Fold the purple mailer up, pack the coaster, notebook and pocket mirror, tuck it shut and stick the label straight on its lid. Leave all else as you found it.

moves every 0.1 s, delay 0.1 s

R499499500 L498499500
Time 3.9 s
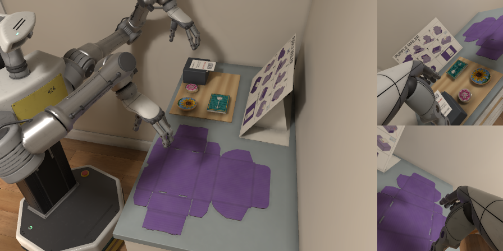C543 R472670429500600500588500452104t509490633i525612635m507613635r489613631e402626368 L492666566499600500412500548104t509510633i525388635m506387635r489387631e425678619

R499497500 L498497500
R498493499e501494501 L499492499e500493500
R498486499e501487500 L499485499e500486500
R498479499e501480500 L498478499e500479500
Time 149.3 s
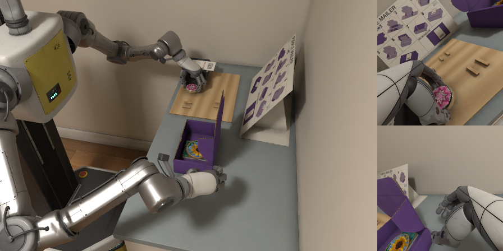C543 R513689407510561579600495492040t514523634i525579635m506578635r489579631e398678346 L503716552502600499408502539053t513485634i526416635m507416635r489454561e410700605

L499492500t501481497
L499483500t501481498
L499466500t501482498e518489504
L499452498500501500500t500482497e526483506
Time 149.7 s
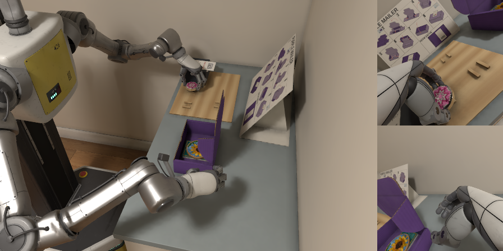C543 R513689407510561579600495492040t514523634i525579635m506578635r489579631e398678346 L503711552502600499408502539053t513485634i526416635m507416635r489454560e411699605

L497451491500504500500t500481497
L496460483500508500500t500481497
L493475471500513500500t500482498
L491488462500516500500t500482498
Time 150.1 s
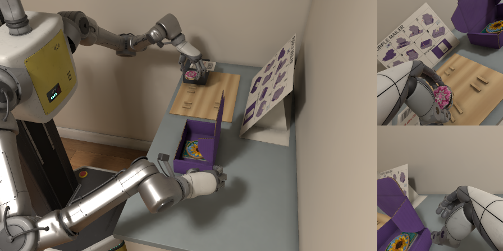C543 R513689407510561579600495492040t514523634i525579635m506578635r489579631e398678346 L502694547503600499411503545053t513485634i526416635m507416635r489454560e421692608

L490495456500519500500t500482497
L491497454499520500500t500481497e525501483
L492499452499521500500t500481497e527503479
L494500450499520500500t500482498e529502476
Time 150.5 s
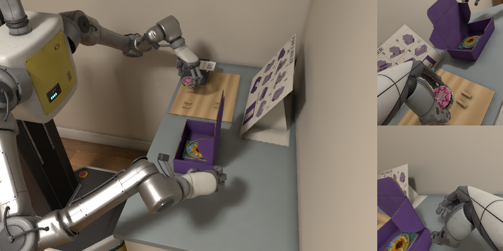C543 R513689407510561578600495492040t514523634i525579635m506578635r489579631e398678346 L498692529502600499426502567053t513485634i526416635m507416635r489454560e430690604

L497500449499520500500t500482498e531500474
L500499449499520500500t500482498e532500470
L503500447499520500500t500481497e534499465
L506501445499519500500t500481497e534498461
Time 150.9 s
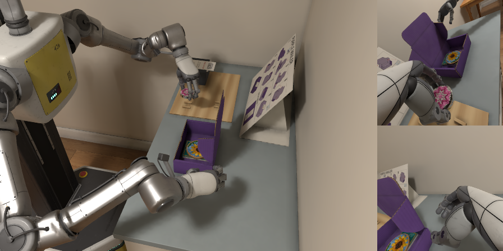C543 R513689407510561578600495492040t514523634i525579635m506578635r489579631e398678346 L498693509501600499448502585053t513485634i526417635m507416635r489454560e443691594

L508501443499519500500t500481497e534497458
L510501443499519500500t500482497e533496455
L512501442499519500500t500482497
L512502442499518499500t500482498
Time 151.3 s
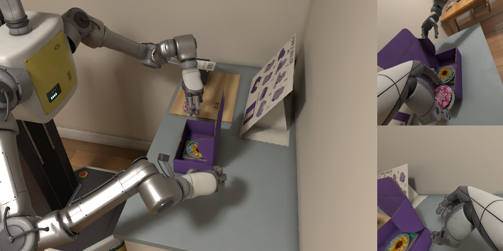C543 R513689407510561579600495492040t514523634i525579635m506578635r489579631e398678346 L502694486500600499472501596053t513485634i526416635m507416635r489454560e456689577

L512503442499517499500t500481498
L512507444499515499500t500481498
L510516452499510499500t500481497
L508525463t500481497
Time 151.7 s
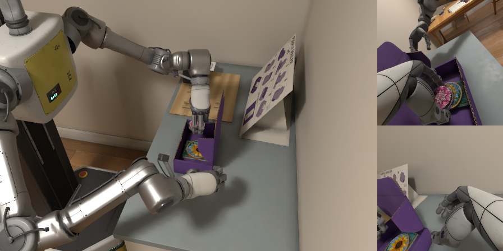C543 R513689407510561579600495492040t514523634i525579635m506578635r489579631e398678346 L507696463500600499495501600053t513485634i526416635m507416635r489454560e468684558

L504532480t500481497
L501533493t499482497m501509499
L499526500t499482497
L500515501t499482497
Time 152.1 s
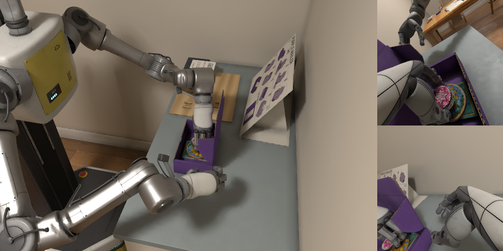C543 R513689406510561579600495492040t514523634i525579635m506578635r489579631e398678346 L509709455500600498496502600053t513485634i526416635m507416636r489454560e467688550

Lt499481497
Lt499481497
L499499501t499481498
Lt499482498
Lt500482498
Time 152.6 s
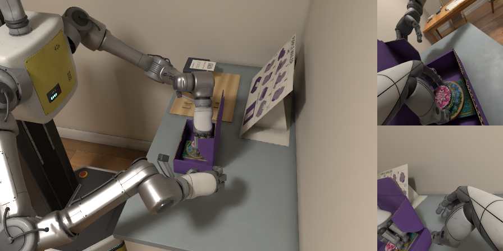C543 R513689406510561579600495492040t514523634i525579635m506578635r489579631e398678346 L509711455500600498496502600053t513485634i526417635m508416636r489454560e465690551

Lt500481497
Lt500481497
L499499502t500481497m499509498
Lt500481497
Lt500481497
Lt500482497
Lt500482497
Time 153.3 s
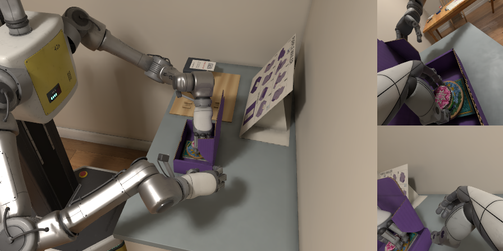C543 R513689406510561579600495492040t514523634i525579635m506578635r489579631e398678346 L509711456500600498496502600053t513485634i526416635m507416636r489454560e465690551

Lt500491499i499505499m500505499
Lt500500501i500499500m500500501
Lt500501500m500499500
Li500499500
Li500499500m500499499
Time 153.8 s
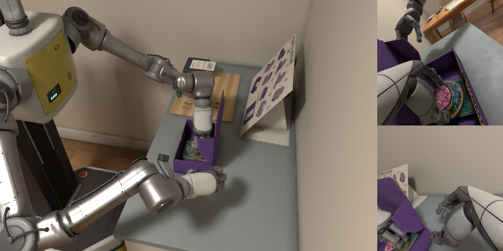C543 R513689406510561579600495492040t514523634i525579635m506578635r489579631e398678346 L509711456500600498496502600056t512487634i526415635m507414636r489454560e465690551

Lt500501500i500499500m500499500
Lt499504500i500495500m500495500
Lt499507500i500492500m500492500r500502505
Li500491500m500492500r500501506
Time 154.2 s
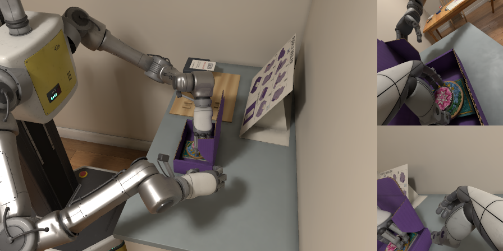C543 R513689406510561579600495492040t514523634i525579635m506578635r489579631e398678346 L509711456500600498496502600062t512490634i526412635m507411636r489454561e465690551

Lr500501506
Lt500501500r500501506
Lm500499499
Lr500501503
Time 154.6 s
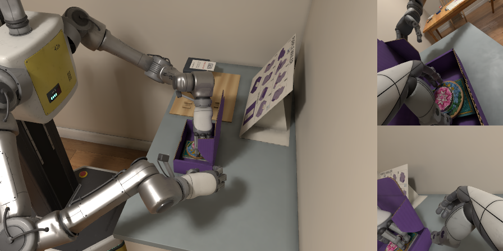C543 R513689406510561579600495492040t514523634i525579635m506578635r489579631e398678346 L509711456500600498496502600074t511494634i526404635m507405636r489456569e465690551

L500498501
L498486503
L496467506e508489500
L495459517e508487509
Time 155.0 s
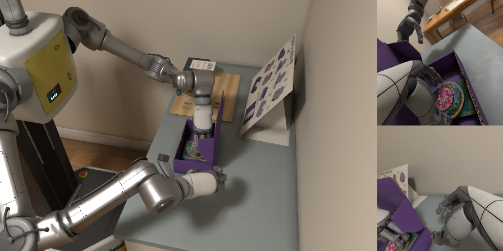C543 R513689406510561579600495492040t514523634i525579635m506578635r489579631e398678346 L509708456500600498496502600074t511494634i526404635m507404635r489457571e466689551

L495466533e503490523
L496478544499499502500
L499486544498496504500
L502490536496493506500
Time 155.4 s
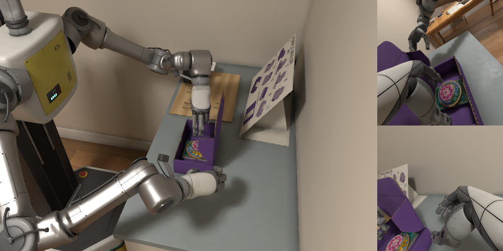C543 R513689407510561579600495492040t514523634i525579635m506578635r489579631e398679346 L507696469500600497495503600074t511494634i526404635m507404635r489457571e467685559

L506494526494489509500
L508496518493487510500
L509497515492486511500
L509497515492485511500
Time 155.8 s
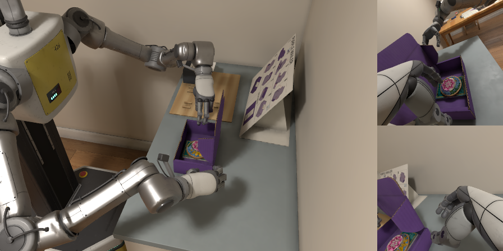C543 R513689407510561579600495492040t514523634i525579635m506578635r489579631e398679346 L509693478489599487479510597074t511494634i526404635m507404635r489457571e463687568

L509497516492485510500
L509498516492485510500
L508497515492485510500
L508497514492485510500
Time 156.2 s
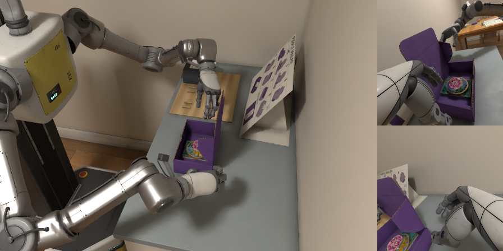C543 R513689407510561579600495492040t514523634i525579635m506578635r489579631e398678346 L513692484479594472456516588074t511494634i526404635m507404635r489457571e458690572

L508497515492486510500
L508498515492486510500
L508498515492485511500e488511501
L508498515492485510500
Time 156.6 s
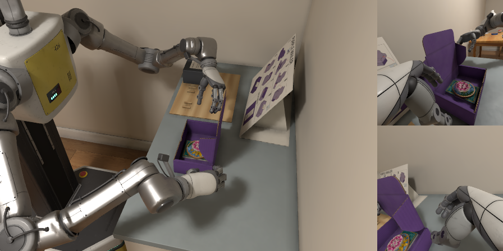C543 R513689407510561579600495492040t514523634i525579635m506578635r489579631e398679346 L516691489473586457437518575074t511494634i526404635m507404635r489457571e453694575

L508498515492485510500
L508498515492485510500
L507498514492485511500
L507498514492486510500
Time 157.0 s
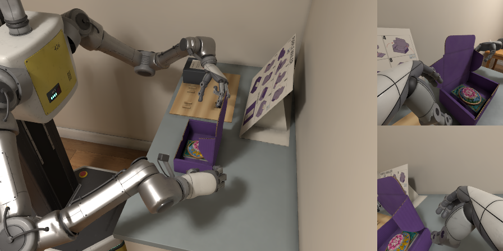C543 R513689407510561579600495492040t514523634i525579635m506578635r489579631e398678346 L520690495472576441420515558074t511494634i526404635m507404635r489457571e448699576

L507497514492486510500
L506498514492486509500
L505498512493487508500
L503499509495491506500
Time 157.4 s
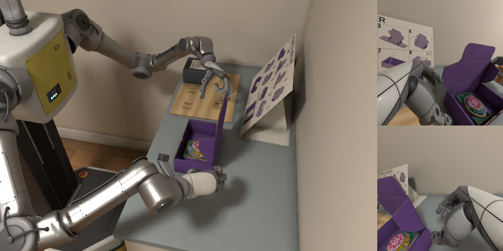C543 R513689407510561579600495492040t514523634i525579635m506578635r489579631e398678346 L523689500475565428408508539074t511494634i526404635m507404635r489457571e443702577

L502499504
L500499501
L499499500500500500500
hold
L499499500i500499500
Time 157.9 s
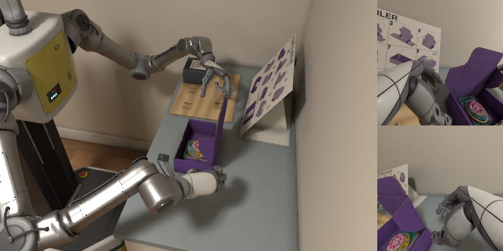C543 R513689407510561579600495492040t514523634i525579635m506578635r489579631e398678346 L524689501476561425406505534074t511494634i526404635m507404635r489457571e441704577

Lt499503501i500495501m500498501r500501506
Lt498509500i499493501m500492501r499498528
Lt498513499i499487499m499487500r499477552
Lt498512498i499492499m499487499r500438551
Li500493499m500491499r501439529
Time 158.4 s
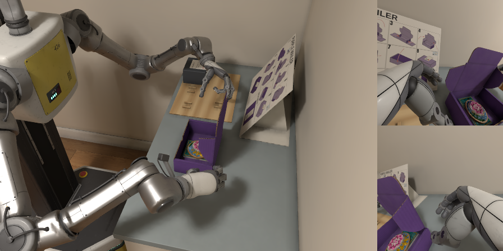C543 R513689407510561579600495492040t514523634i525579635m506578635r489579631e398678346 L524689501476561425406505534091t510503634i525395636m507396636r488454603e441704577

Li500496500m500496500r501458506
Lr500482498
hold
Rt500503501i501504501m500501500
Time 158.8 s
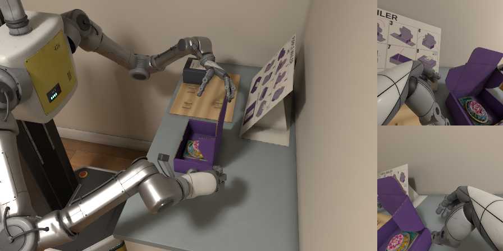C543 R513689407510561579600495492040t514523634i525579635m506578635r489579631e398678346 L524689501476561425406505534104t509510633i525388635m506387635r489390632e441704577

Rt504521500i502522500m500514503r499506501 Lr500499500
Rt509550490i503552488m500544501r498524502
Rt513568474i503562475m499562491r496546495
Rt513560466i502548473m499562477r494558482
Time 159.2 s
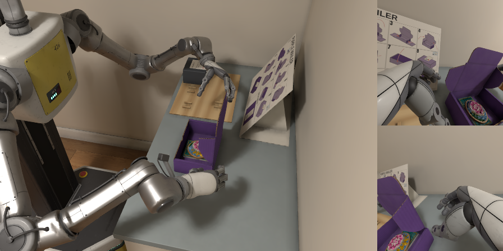C543 R513689407510561579600495492040t518545633i527605634m506597639r488588633e398678346 L524689501476561425406505534104t509510633i525389635m506387635r489387631e441704577

Rt508534476m499536480r495545479
Rt503511491i500508492m499516488r497523485
Ri500501499m499502498
Rt499495504i501492508m500478514r500490507
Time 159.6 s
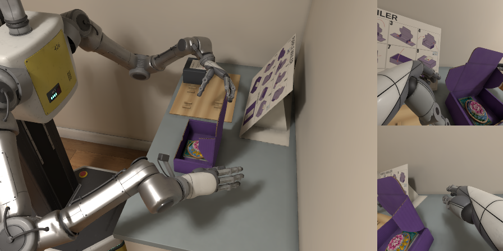C543 R513689407510561579600495492037t530602604i529653607m505658617r482649613e398678346 L524689501476561425406505534104t509510633i525389635m506387635r489387631e441704577

Rt499493500i502480517m500416514r503441519
Rt498487498i502474519m501390471r506399489
Ri502481512m501419436r507410446
Rt498490500i501488506r503455439
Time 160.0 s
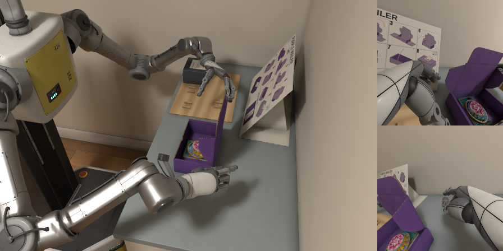C543 R513689407510561579600495492000t529596604i531634623m505572627r486584629e398678346 L524689501476561425406505534104t509510633i525389635m506387635r489387631e441704577

Ri500491504
Rt500497499m500501494
Rm500501497r500501494
R497499501497498499500t500499501m500500497 L500499500t501493501i500502500m500503500r500504500
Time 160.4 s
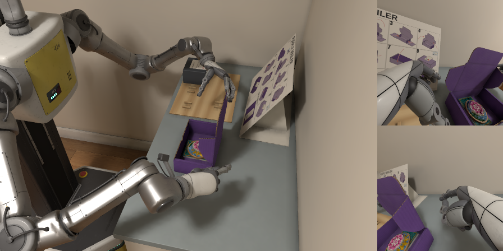C543 R513689407510561579600495492000t527586603i531619631m505543572r489539568e398678346 L524689501476561425406505534104t509510633i525389635m506387635r489387631e441704577

R492498503493495496500t500499500 L502499500t501492501i500504500m500505500r500505500
R488497505489491494500 L503499499t502490501i500506500m500508500r500508500
R486498505487489493500 L503498499t501491500i500505499m500509500r500509500
R485498506486489493500 L503499499t502490500i500504498m500510500r500510500
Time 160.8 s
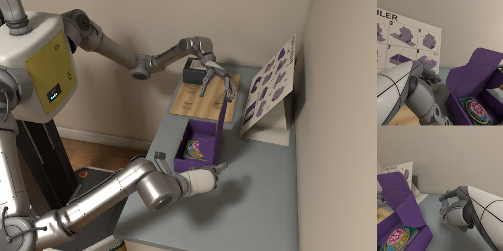C543 R510689407508567574599490499000t527585602i531618631m505543570r489540564e397677345 L525689501476561425406505534091t510502634i525395637m506393635r489392631e442703577

R485498506486489493500 L503499500t502490500i500505499m500510500r500510500
R485497506486488493500 L504499500t502489500i500507500m500511500r500510500
R485497506486488493500 L506499499500501500500t502489500i500510500m500511500r500511500
R484498506486489493500 L508499498t502490500i500511500m500511500r500511500
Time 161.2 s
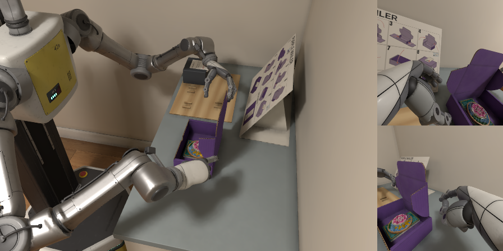C543 R504689409505580560597481517000t527585602i531618631m505543570r489540564e397672342 L527689500476561425406505534068t512489634i525403636m506406635r489406631e443703576

R484498506486489493500 L510499498t501493500i500511500m500511500r500511500
R484498506486488493500 L511499498t500498500i500510500m500505500r500505500
R484498506485488493500 L512499498t500498500i500505500m500503500r500503500
R484498506485489493500 L512498498t500501500i500501500
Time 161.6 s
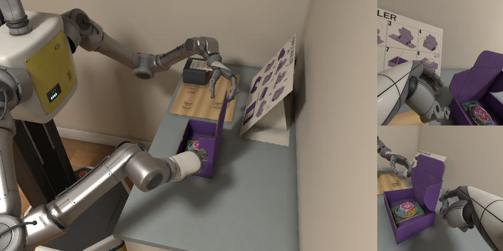C543 R498689411505590543590477537000t527585602i531618631m505543570r489540564e396668340 L531689499475561425406505535045t514479634i525417636m506419635r489418631e446701575

R484498506486489493500 L512499498500501500500t500494499i500503499m500503499
R484499507486488493500 L512499497t500499500i500502500m500501500
R484498507486488493500 L512499496t500496500i500504500m500501500
R485499508486489493500 L512500496t500502500i500499500m500499500
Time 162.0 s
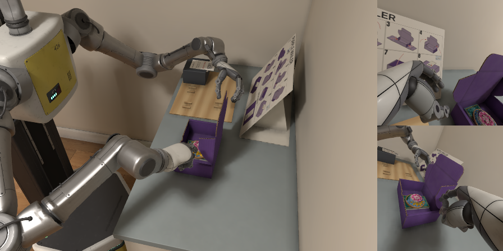C543 R492689412510596525580478555000t527585602i531618631m505543570r489540564e395664338 L537689498474561425407505536039t514476634i525421635m506421635r489419631e451698572

R487500510487490494500 L513500496500500499500i500499500
R491501516489491495500 L513500496t500502500
R496503523491493496500 L514499496
R504506532493495498500 L511500495500500500500
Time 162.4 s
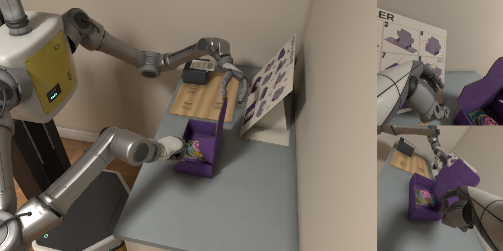C543 R488690416516598509570483570000t527585602i531618631m505543570r489540564e397662338 L542689496474561425407505537041t514478634i525420635m506420635r489419631e455696569

R511507540495498500500 L508499492
R516509546496500501500 L505500490
R518510551497501501500 L503500488
R519511551498501501500 L502500488
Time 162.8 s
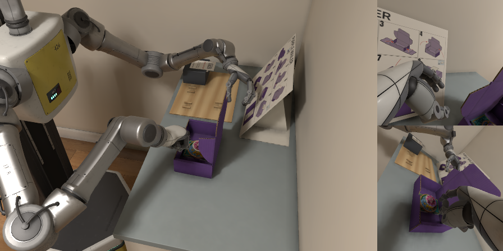C543 R492693430517599501567488574000t527585602i531618631m505543570r489540564e411668347 L546689493474561425407505537042t514478634i525420635m506420635r489419631e458694566

R519513550499502501500 L502500487
R518520542 L502500488
R516531531499501500500 L501499488
R512541519 L500499489
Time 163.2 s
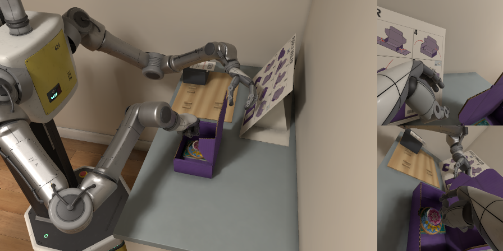C543 R500699450514599498568491573000t527585602i531618631m505543570r489540564e426675364 L548690488474561425407505537042t514478634i525420635m506420635r489419631e459693563

R508545510 L499499491
R504540503 L498499493
R500529499 L498498493
R498519498 L498499493
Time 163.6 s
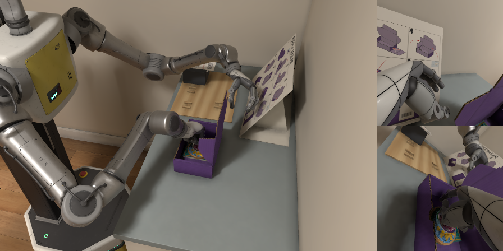C543 R504716456514599497568492573000t527585602i531618631m505543570r489540564e426683371 L548690485474561425407505537042t514478634i525420635m506420635r489419631e460693561

R496519497t499498503 L499500493
R497519498 L501501495
Rt499495507
Rm501500499
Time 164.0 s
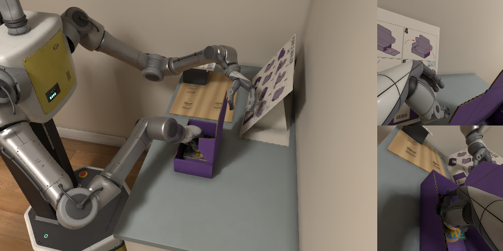C543 R503718456516599499568489573000t529591593i531618631m505544570r489540564e423686371 L547689482474561425407506537042t514478634i525420635m506420635r489419631e460693559

R499516499t498494510
Rt497491512
Rt497490514
Rt497489515
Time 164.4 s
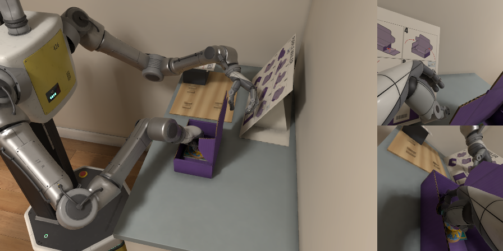C543 R503719456516599500568489573000t529592592i531619631m506544569r489540564e423686371 L548690482474561425407505537042t514478634i525420635m506420635r489419631e461693559

Rt496487516m500499500 L501500499
Rt496486516
Rt497487515
R500514494t497487513
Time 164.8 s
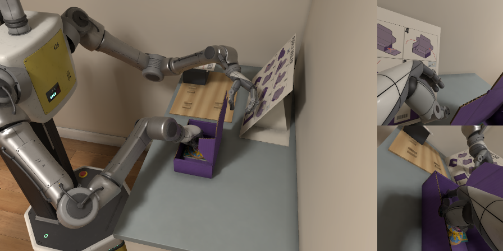C543 R503719457517599499567489573000t528587600i531618631m506543569r489540564e423687372 L548690482474561425407505536042t514478634i525420635m506420635r489419631e461693559

Rt497488512
L499500498
Rt498493506m500501500 L493499496
Rt499494505 L486499494
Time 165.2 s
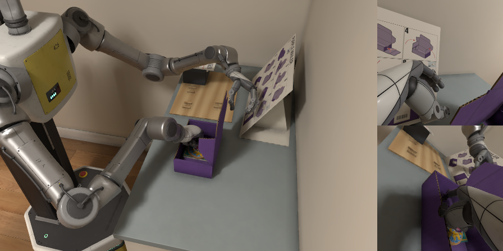C543 R504719457518598499567489573000t526581607i531618631m506542569r489540564e423687372 L548690482474561425407506536042t514478634i525420635m506420635r489419631e461693559

Rt499495504 L478499496
Rm500501500 L473500499e485515505
Rt499496503m500502500 L471500498e484515504
Rt499497503 L472499493500501500500m500501500r500501500e486513502
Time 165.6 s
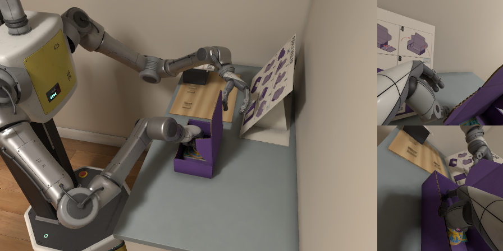C543 R504719457518598499567489573000t526581607i531618631m506543569r489540564e423687372 L540689481475561425407506536041t514477634i525420635m506420635r489419631e456698561

L477497486
Rt499498502 L481495480t500502501i500502500r500501500
Rt500499501 L487492476i500501500m500499500r500503500
Rm501501502 L491491476t500498500i500503499m500501500r500505500
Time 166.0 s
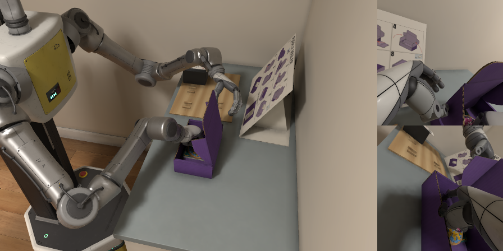C543 R504719457518598499568489573000t526581606i531618631m506544568r489540564e423687372 L531688477475562425407506537037t515474633i525421635m506421635r489420631e451702560

Rt500500501 L497493481t501489498i500506499m500503500
Rt500501499 L500495485t501488498i500506499r500503500
Rt500501499m500500502 L502496488t500497500i500501500m500501500
Rt501502497 L501496490t499498500i500501500m500502500r500503500
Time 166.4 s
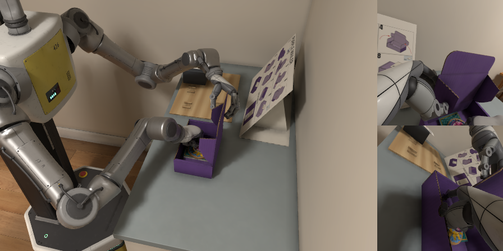C543 R503719456518598499567489573000t526581606i531618631m506544568r489540564e423687372 L528686470474562426407506537028t515469633i525426635m506423635r489425631e453702556

Rt501503497 L501497492t500498500i500501500r500503500
Rt501503497 L502498494t500497499i500502500m500502500r500503500
Rt501504497 L502499495t500496499i500502500m500502500r500502500
Rt501503497 L502500497t500496499r500502500
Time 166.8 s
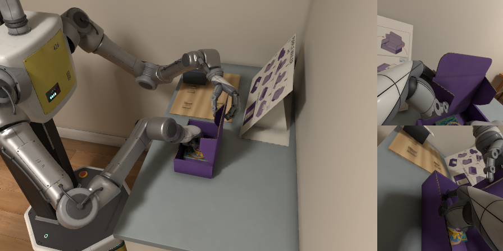C543 R503719456518598499567489573000t527583604i531618631m506544569r489540564e423687372 L529684467474561426407506537027t515469633i525427635m506425635r489428631e454701554

Rt501503497 L502501498t500496500i500502500
Rt501503497 L502500498t500495500i500502500m500501500
Rt501503497m500499501 L502500497t500495499i500503500m500502500r500501500
R500513496t501503497 Lt500494499i500503500m500503500r500502500
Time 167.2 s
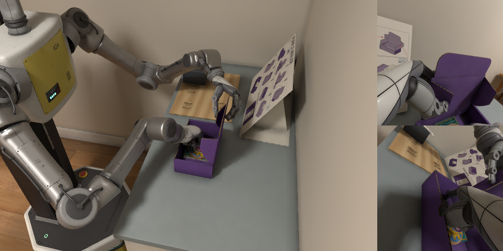C543 R503719456518598499567489573000t527585603i531618631m506544569r489540564e423687371 L529684466474561425407506537023t516467633i525429635m506427635r489430631e455701553

R500509497 L502500498t500494499i500503500r500502500
R499502499 L502500498t500494499m500502500r500502500
R500491500 Lt500494499i500503500m500502500r500502500
R500478500 Lt500495499i500503500m500502500r500502500
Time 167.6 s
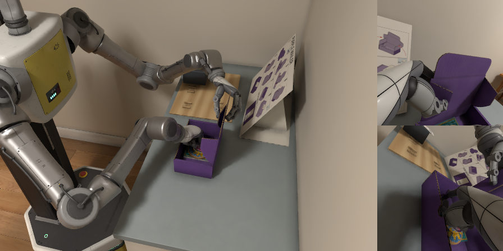C543 R503719456517599498568490573000t527586602i531618631m506544569r489540564e424686372 L530684465474561425407506537017t516464633i525432635m506430635r489433631e455701553

R496464497500500501500t500500499 Lt500496499i499504499m500502500r500503500
R489458492500499500500t500499501m500499500 Lt500496499i499505499m500502500
R477462484501497498500 Lt500495499r500502500
R465470478502496497500 L498499500t500495499m500502500
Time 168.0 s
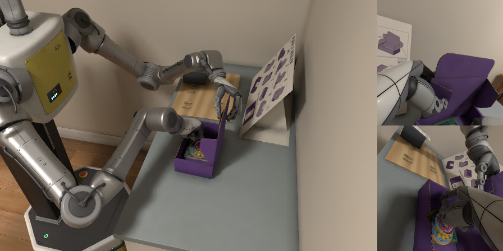C543 R502707455516599498568491573000t527586601i531618631m506544569r489540564e427680369 L531684465474561425407505537014t517462633i524433635m506432635r489436631e455701553

R458475475502496497500 L494501501499500497500t500495499i500504499r500501500
R457477476502495497500 L488502503498500493500t500495499i500505499r500502500
R459476480502494498500 L483504505497500489500t500495499m500501500
R464475486503494498500 L480505505497500487500t500494498i499506498m500502499
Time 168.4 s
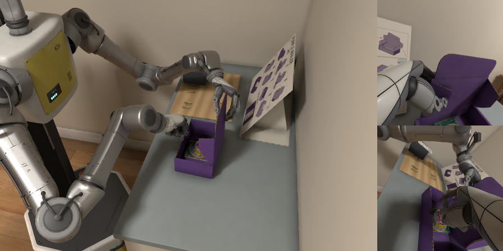C543 R487696446521598502563485576000t527585602i531618631m506544569r489540564e416676356 L529685466477562425408510537010t517460633i525434635m506434635r489437631e452703554

R474472499504494499500 L480507505497500487500t500493498i499507498r500502499
R484470512506493500500 L481509505497500487500t500492497i499508497m500502499r500503499
R494469523507492501500 L482511505497500487500t499492497i499509497m500502499
R500472526507493501500 L482514504497500487500t499491496i499510496m500503499
